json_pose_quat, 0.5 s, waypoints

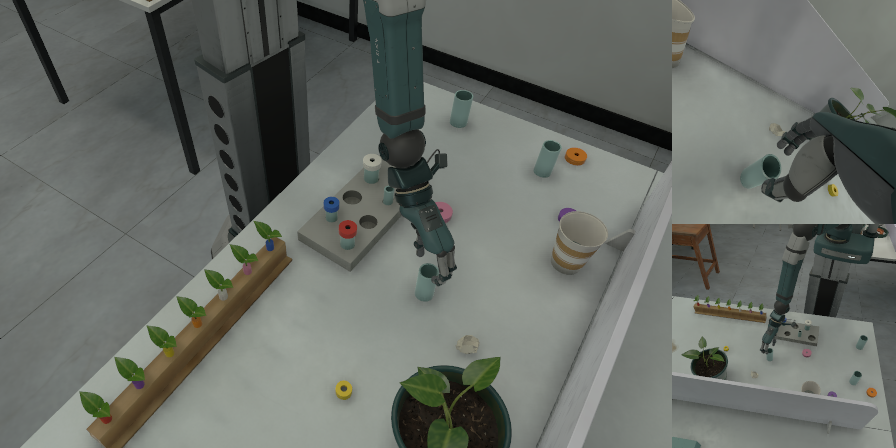R 615 -179 101, -1 0 -100, 94 -33 -1, 48, tips 15 15 125, 24 78 125, 7 78 125. Base. Camera 918 -742 938, -45 46 -76, 72 70 0
{"arm": {"position": [0.615, -0.179, 0.101], "rotation": [0.002, -0.816, -0.578, 0.001], "gripper": 0.048, "thumb": [0.015, 0.015, 0.125], "index": [0.024, 0.078, 0.125], "middle": [0.007, 0.078, 0.125]}, "base": [0.000, 0.000, 0.000]}

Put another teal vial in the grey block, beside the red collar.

{"arm": {"position": [0.616, -0.179, 0.072], "rotation": [0.000, -0.817, -0.577, 0.001]}}
